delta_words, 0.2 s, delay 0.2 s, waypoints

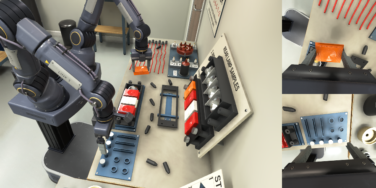R -112 640 455, 0 100 0, -16 0 -99, 110. L 14 663 948, 0 100 1, 99 0 15, 73. Base. Camera 773, 1 67 74, 100 -2 0

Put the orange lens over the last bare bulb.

R right 0 L left 22 near 48 tipnear 1 cw 8 close 10 B500500500
